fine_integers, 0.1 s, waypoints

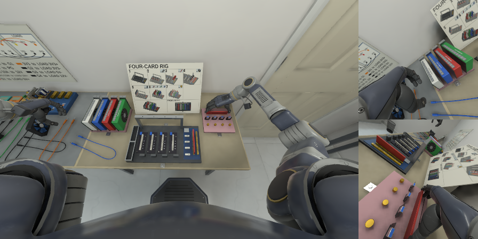R 549 -242 36, 0 0 -100, 5 100 0, 96, tips 15 -23 117, 21 122 115, 4 108 122, -12 111 119, -29 109 99. L 391 531 208, 0 0 -100, -100 0 0, 37, tips 15 -21 124, 24 -73 125, 7 -73 125, -10 -40 66, -22 -39 60. Base. Head 0 57. Camera 103 0 646, 54 0 -84, 0 -100 0
54928,-24200,3584,-780,-31405,12,9600,1526,-2331,11708,2140,12184,11479,407,10772,12159,-1230,11091,11899,-2852,10869,9938,39082,53076,20782,-22242,22186,70,3666,1475,-2123,12441,2393,-7278,12535,658,-7300,12522,-987,-3984,6582,-2156,-3878,5975,0,0,0,-11,9994

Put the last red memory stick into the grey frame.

54846,-24058,5418,-1015,-31392,83,9600,1526,-1131,12108,2040,10184,12279,402,10811,12197,-1237,11081,11907,-2851,10868,9963,39110,53158,20738,-22168,22271,47,3682,1488,-2105,12443,2390,-7286,12533,654,-7307,12518,-991,-4079,6578,-2134,-3873,5981,6,-66,0,-30,9984
